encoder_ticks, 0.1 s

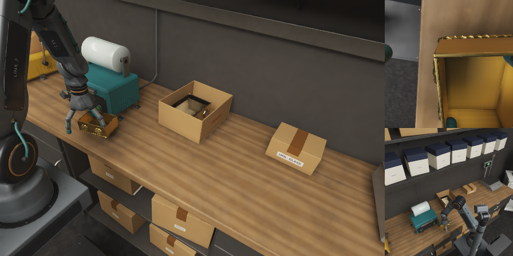R joints -26 28 127 -13 30 43, 405 155 961, 0 -4 -100, 94 -34 2, 134, tips 0 -77 147, 64 39 148, -61 38 148. Torso joints 588. Camera -55 -531 1557, 72 33 -61, 49 -87 10
1757,2366,3498,1902,2386,2536,134,0,-77,147,64,39,148,-61,38,148,588

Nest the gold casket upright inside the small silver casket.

1780,2277,3463,1876,2516,2368,142,0,-78,147,84,42,140,-85,41,139,588
